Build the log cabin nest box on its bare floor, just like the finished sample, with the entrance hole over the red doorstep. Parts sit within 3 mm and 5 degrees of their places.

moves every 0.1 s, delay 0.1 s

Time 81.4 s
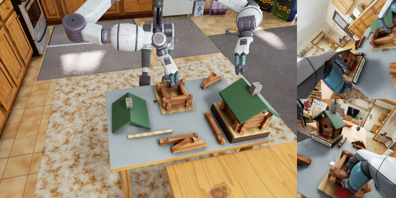C544 R536685478520598507522502402024t521537653i530582655m506582655e404617507 L625662475514594469541523588036t522470653i530414654m505414654e678634617

R505472492500505500500t500497500i500501500m500501500e508486491
R511476485501511500500i500498500m500499500e518491487
R516484478502516500500t500501500m500499500
R518492474503517499500
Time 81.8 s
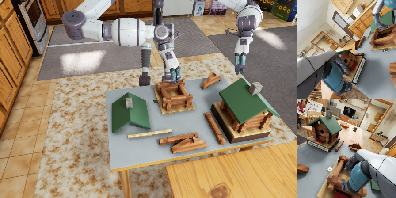C544 R539675474521598505510503401033t521531653i530585655m506585655e411612501 L625662475514594469541523588036t522470653i530414654m505414654e678634617

R519495473502518499500
R518495474502518499500e534503486
R518495474502518499500e535501487
R518496474501518500500e535503488
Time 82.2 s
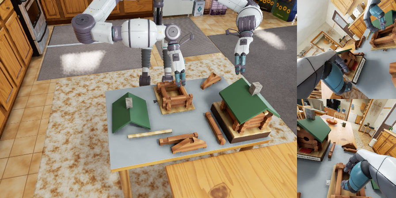C544 R546672463524597504486507401031t521532653i530584655m506584655e421614497 L625662475514594469541523588036t522470653i530414654m505414654e678634616

R519496474501518500500e536504489
R519496474502518499500e536503491
R518495474502518499500
R518495475501518500500
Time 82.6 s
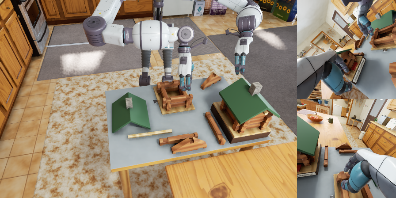C544 R554670451526597500460511409031t521532653i530584655m506584655e436615492 L625662475514594469541523588036t522470653i530414654m505414654e678634616

R518496475501518500500
R519496474502518499500e538500494
R519496474502518499500e538498495
R518495474501518499500e539498497
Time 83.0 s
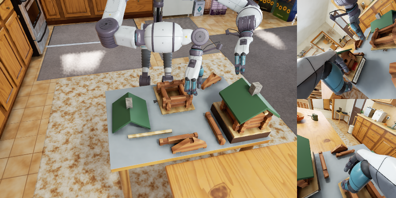C544 R561668440527596497437515424031t521532653i530584655m506584655e453616489 L625662475514594469541523588036t522470653i530414654m505414654e678634616

R518495474501518499500e540497499
R518496475501517499500e542496500
R519496475502517500500e542487499
R518496475502517500500e542475497
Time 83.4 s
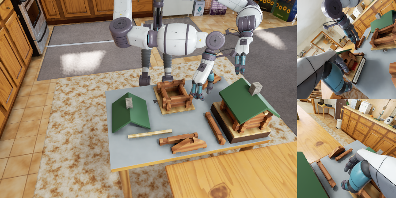C544 R569666428527596493419518444031t521532653i530584655m506584655e470615488 L625662475514594469541523588036t522470653i530414654m505414654e678634616

R517496475501517499500e541469498
R515496478501515499500e540472501
R513497481501513499500e537479504
R511500485500511500500e532490507
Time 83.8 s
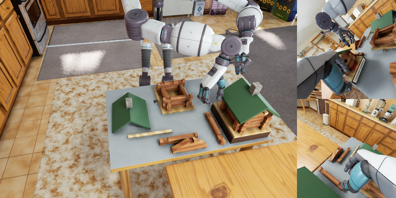C544 R577665417525596490407521469031t521532653i530584655m506584655e493601488 L626662475514594469541523588036t522470653i530414654m505414654e678634616

R508503488500508500500e527497507
R505507493500505500500e516501505
R502508497
R501505499
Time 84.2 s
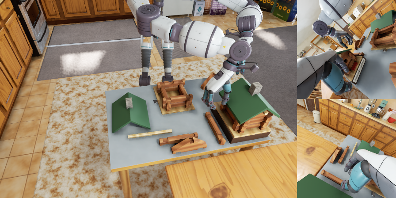C544 R580666412524596488405522479031t521532653i530584655m506584655e501601490 L626662475514594469541523588036t522470653i530414654m505414654e678634616

hold
hold
hold
R498510499
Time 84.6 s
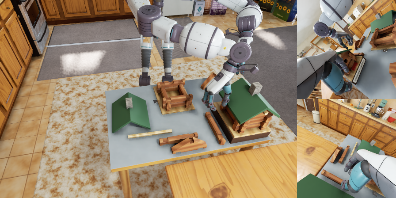C544 R580667412524596487405521479031t521532653i530584655m506584655e501601490 L625662475514594469541523588036t522470653i530414654m505414654e678634616

R496521499500501499500
R496530499
R498532498
R501534500
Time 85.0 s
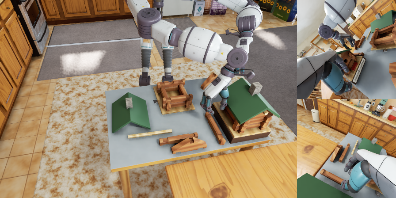C544 R579677411525596487405522480031t521532653i530584655m506584655e501608492 L625662475514594469541523588036t522470653i530414654m505414654e678634617

R503532501e509513507
R503528501e509510506
R502521500e508509505
R501514501e505507504
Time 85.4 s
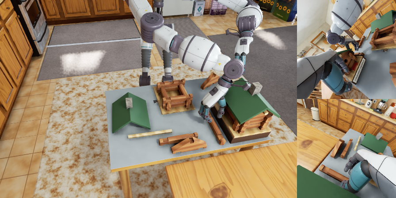C544 R580690412525596487405522480031t521532653i530584655m506584655e506613495 L626662475514594469541523588036t522470653i530414654m505414654e679634617

R500506500
hold
hold
hold
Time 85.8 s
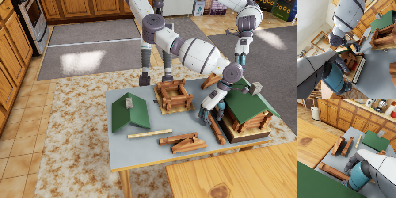C544 R580693412525596487405522480031t521532653i530584655m506584655e506614495 L625662475514594469541523588036t522470653i530414654m505414654e678634617

hold
R500504500500499501500
R500509501
R500512501
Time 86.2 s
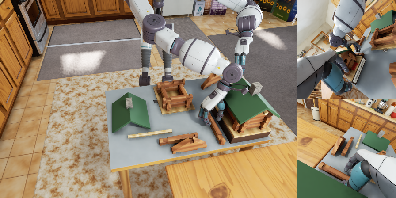C544 R580694412524596487405521479031t521532653i530584655m506584655e507614496 L625662475514594469541523588036t522470653i530414654m505414654e678634617

R500512500
R500509500
R500505500
R500502500
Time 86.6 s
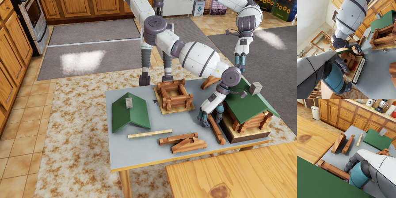C544 R580699412524596487405521479031t521532653i530584655m506584655e508617497 L625662475514594469541523588036t522470653i530414654m505414654e678634617

hold
hold
R500501500t500502500i500498500m500498500
Rt500505500i500495500m500495500
Ri500495500m500495500
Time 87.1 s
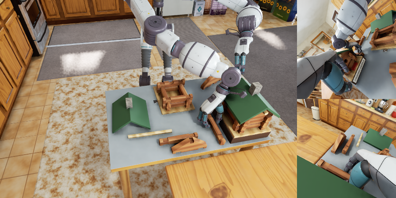C544 R580699412524596487405521479030t521533653i530583655m506583655e508617497 L625662475514594469541523588036t522470653i530414654m505414654e678634617

R500498500t500505500i500494500m500494500
R500494500t500502500i500495500m500495500
R500487500t501513496i500491497m500496498
R500476500t503527490i500484494m500493496
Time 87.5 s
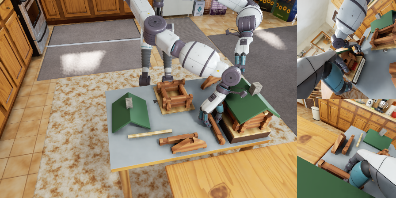C544 R580698412524596487405521479021t521536654i530578655m506578655e508617497 L625662475514594469541523588036t522470653i530414654m505414654e678634617

R500465500t504534487i500481492m501491495
R499456500i499480492e489477489
R496454502t504533487i499477491m501488495e485475488
R485463513500500501500e467484486
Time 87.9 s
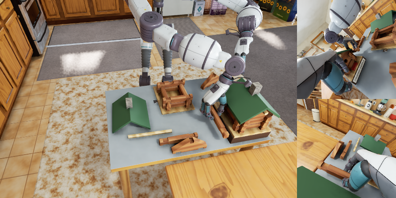C544 R580681412524596487405521479018t521540652i530578654m506578654e503610493 L625662475514594469541523588036t522470653i530414654m505414654e678634617

R471477525500500502500e450495485
R463490532501500502500e444502488
R461496534501500502500t504531487i499478491m500489495e447504492
R461500535501500502500e450506495
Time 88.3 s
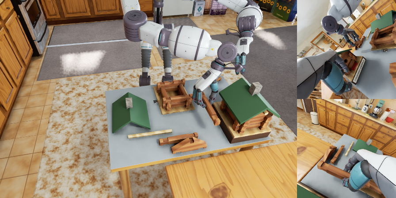C544 R567672423522596485404519479018t521540652i530578654m506578654e484606487 L625662475514594468541523588036t522470653i530414654m505414654e678634617

R462501535501499503500t503530489i499479492e453506498
R461501535501499503500e456505500
R461501534501500503500t504531488i500478492e458502501
R461501534502500503500e461489500
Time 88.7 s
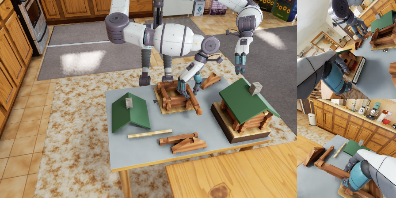C544 R551672438519597484404515478018t521540652i529578654m506578654e463608487 L626662475514594468541523588036t522470653i530414654m505414654e678634617

R461502535502500503500t504530489i500479492e462487501
R462500534501500503500e464483502
R463502534501500503500e469472500
R467501529501500503500e475468500
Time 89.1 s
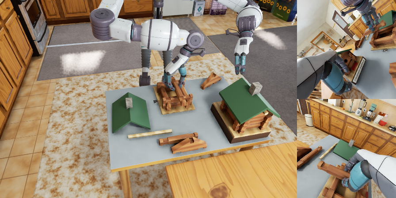C544 R534672454516597484403512478018t521540652i530578654m506578654e445604487 L625662475514594469541523588036t522470653i530414654m505414654e678634617

R471504526e478484503
R478505520502500502500e482497504
R483509515e488504503
R490510508
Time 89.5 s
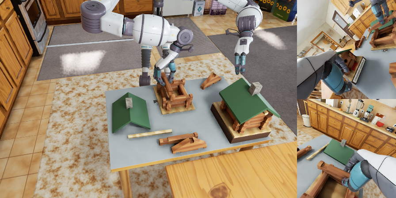C544 R523674464513598484403509477018t521539652i530578654m506578654e435596488 L625662475514594469541523588036t522470653i530414654m505414654e678634617

R497509503
R500505501t503529489i499480492m501490496
R500502501500500501500
R500500500
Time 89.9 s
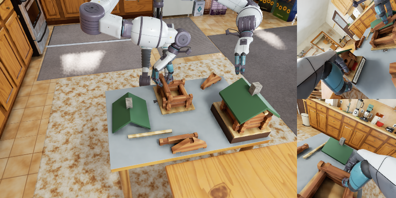C544 R521677465512598485403509477018t521539652i530577654m506578654e433598489 L625662475514594469541523588036t522470653i530414654m505414654e679634617

hold
Rt504531488i499479492m500489496
R501500501498501501500e499520504
R501500501496502501500e498537507
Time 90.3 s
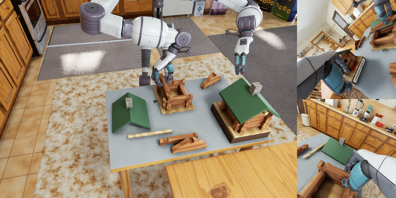C544 R521677465512598485403508478018t521540652i530578654m506578654e433598489 L625662475514594469541523588036t522470653i530414654m505414654e679634617

R499501500496502501500
R499501499497501501500
R500500499498500500500
Rt504530489
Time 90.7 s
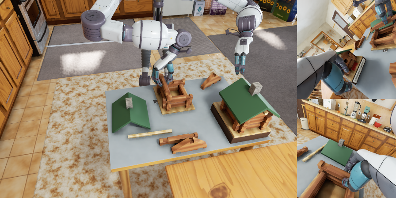C544 R521677465510597480402506479018t521540652i529578654m506578654e433607491 L625662475514594469541523588036t522470653i530414654m505414654e678634617

R500500501
hold
R500500500
R500503500498499501500e500506501
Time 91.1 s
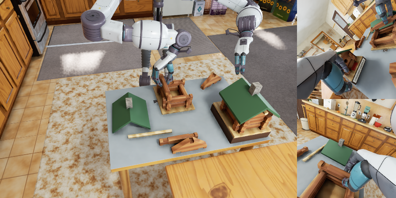C544 R521677465510597480402506479018t521539652i529578654m506578654e433607491 L625662475514594469541523588036t522470653i530414654m505414654e678634617

R500507500497498501500
R500509501t503529489
R500508500499500500500
R500508501
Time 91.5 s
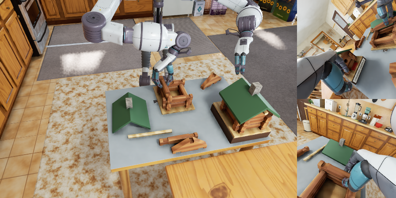C544 R521680465510597477403504477018t521539652i529577654m506578654e433609491 L625662475514594469541523588036t522470653i530414654m505414654e679634617

R501507501e501509502
R501506500
R500505500
hold
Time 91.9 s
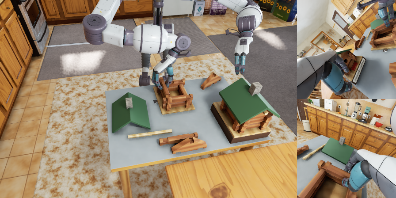C544 R521683465510597477403504478018t521539652i529578654m506578654e434612492 L625662475514594469541523588036t522470653i530414654m505414654e679634617

hold
R500499500
R500496499
R500492499e500492499
R500490499e500490498
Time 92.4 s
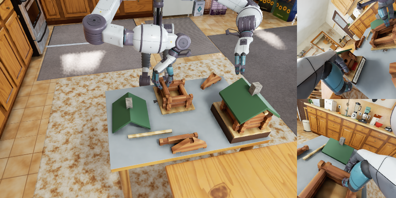C544 R521681465510597477403504478018t521539652i529577654m506578654e433611492 L625662475514594469541523588036t522470653i530414654m505414654e678634617

R500491500e500492498
R500496500e499496499
R500497499
hold
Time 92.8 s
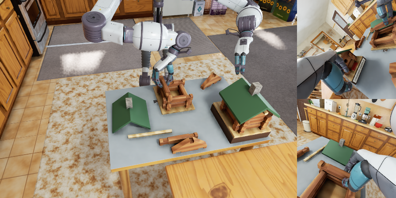C544 R521679465510597477403504477018t521539652i529577654m506578654e433609491 L625662475514594469541523588036t522470653i530414654m505414654e678634617

hold
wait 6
R500498500
R500497500
R500496500
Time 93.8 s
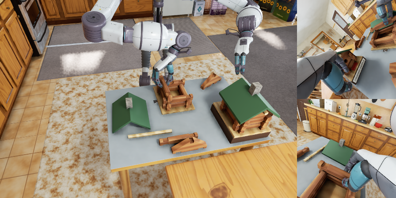C544 R521678465510597477403504477018t521539652i529577654m506578654e433609491 L625662475514594469541523588036t522470653i530414654m505414654e678634617

R500496500
R500497500
R500498500
Re500495499
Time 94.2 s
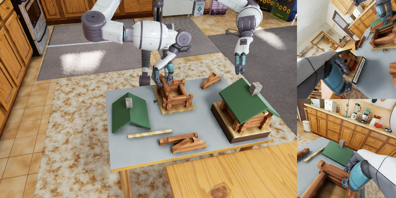C544 R521677465510597477403504477018t521539652i529577654m506578654e433608491 L625662475514594469541523588036t522470653i530414654m505414654e678634617

hold
hold
hold
hold
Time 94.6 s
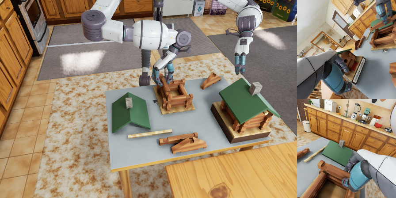C544 R521677465510597477403504477018t521539652i529577654m506578654e433607491 L625662475514594469541523588036t522470653i530414654m505414654e678634617

R500503500501500500500
R500506501501500501500
R500508501
R500508500t503528489i500480492
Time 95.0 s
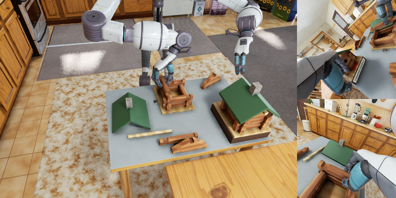C544 R521678465509597478403504477018t521539652i529577654m506578654e434608491 L625662475514594469541523588036t522470653i530414654m505414654e678634617

R500509500
R499508501
R499506501
R500504500t503530489i500479492m501489495
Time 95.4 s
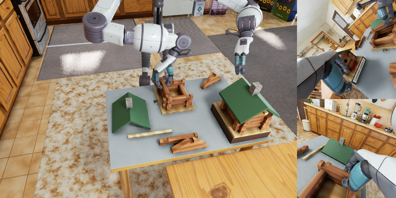C544 R521682465509597478403504478018t521539652i529577654m506578654e434610491 L625662475514594469541523588036t522470653i530414654m505414654e678634617

hold
hold
R500501500t502523492i499484494m500491496
Rt500508498i500494498m500497499
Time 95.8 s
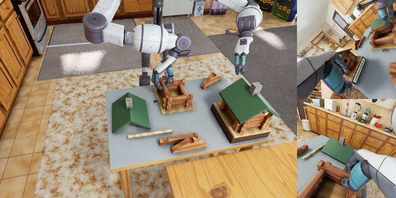C544 R521683465509597478403504478018t521539652i530577654m506578654e434611491 L625662475514594469541523588036t522470653i530414654m505414654e678634617

Rt500499500i500501500m500501500
R500500500
R500499500t500499500i500501500m500501500
R500497500
